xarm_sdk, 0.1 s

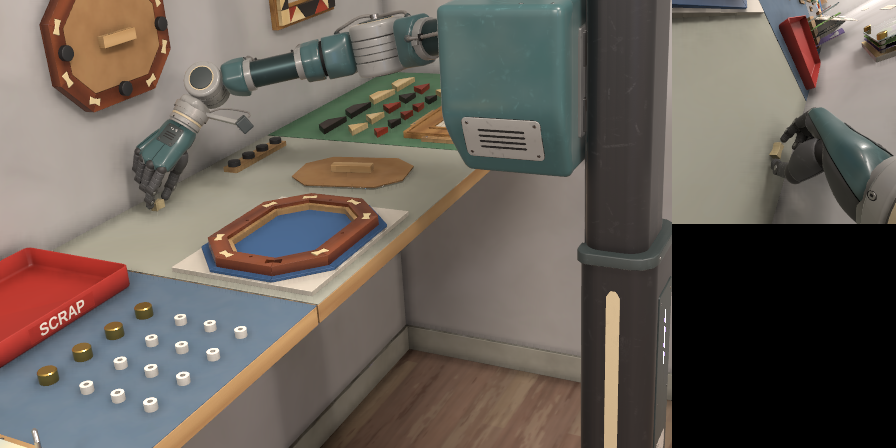R 738 -4 22, 40 6 -91, -8 100 3, 17, tips 15 24 124, 16 70 125, 6 44 74, -10 40 66, -21 39 60. Base. Camera -379 1159 577, 50 -78 -38, -86 -50 -9
arm.set_servo_cartesian([737.8, -4.0, 21.7, 178.1, 23.9, -176.4])
arm.set_gripper_position(154)
arm.move_thumb(15.0, 24.5, 124.2)
arm.move_index(15.5, 70.1, 125.3)
arm.move_middle(6.3, 43.5, 74.2)
arm.move_ring(-9.6, 39.7, 66.2)
arm.move_little(-21.3, 38.6, 59.8)
base.move(0.0, 0.0, 0.0)

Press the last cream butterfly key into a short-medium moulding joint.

arm.set_servo_cartesian([738.4, -3.7, 19.2, 178.1, 23.9, -176.4])
arm.set_gripper_position(112)
arm.move_thumb(15.0, 28.3, 124.2)
arm.move_index(15.5, 66.2, 125.3)
arm.move_middle(6.3, 43.6, 74.3)
arm.move_ring(-9.7, 39.6, 66.2)
arm.move_little(-21.1, 38.6, 59.9)
base.move(-0.1, -0.1, 0.0)
